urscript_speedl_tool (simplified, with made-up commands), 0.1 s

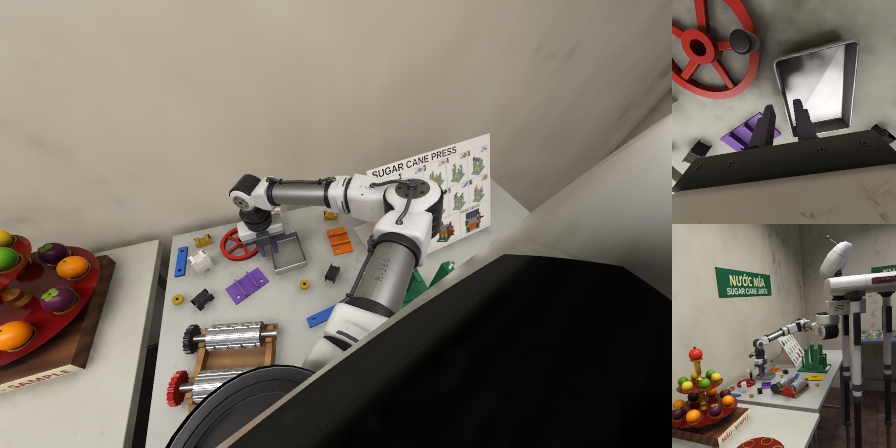R -194 613 435, 1 100 0, 94 -1 35, 26. Base. Head -34 49. Camera 658, 0 75 66, 100 0 0

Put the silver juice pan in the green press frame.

speedl(in_tool([-0.009, 0.002, 0.051, 0.00, 0.00, 0.00]), a=5)
rq_move(195)
set_base([0.000, 0.000, 0.00])
set_head([0.00, 0.00])
